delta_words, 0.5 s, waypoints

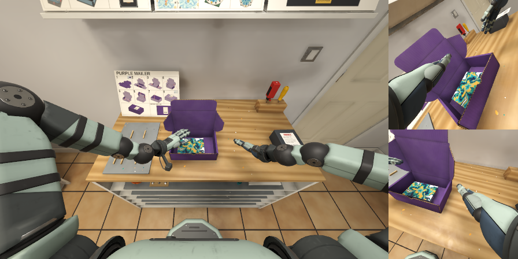R 183 526 285, -66 74 -11, 11 24 96, 23, tips 47 87 62, 22 120 81, 4 126 89, -15 121 82. L -64 528 327, 30 94 17, -48 31 -82, 27, tips 51 -85 63, 22 -121 82, 3 -128 86, -15 -122 82. Base. Head 0 50. Camera 1522, 0 77 64, 100 0 0

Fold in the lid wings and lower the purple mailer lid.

R left 67 up 25 away 1 tipaway 9 ccw 18 tipright 7 open 1t500500500i500500500m500503496r500500500 L right 41 up 15 away 36 cw 2 tipright 17 close 1t498498500i500499499m500500500r500500500 B500500500 E501500
